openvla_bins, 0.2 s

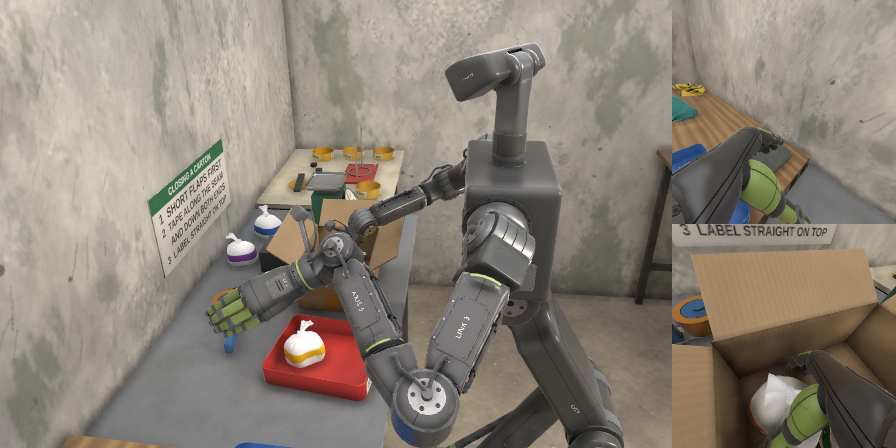R -29 173 1676, -18 98 1, -58 -11 81, 96, tips 15 -17 121, 21 108 123, 4 109 124, -12 109 121, -28 107 100. L -179 148 1047, -56 42 71, 69 -24 68, 96, tips 15 12 123, 21 -106 124, 4 -106 125, -13 -107 122, -28 -104 102. Base. Camera 959, -5 -89 -45

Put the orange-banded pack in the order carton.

133 112 126 128 128 128 255 128 121 123 128 134 124 128 134 124 128 134 124 128 133 124 128 128 128 128 128 128 255 128 128 128 128 128 128 128 128 128 128 128 128 128 128 128 128 128 128
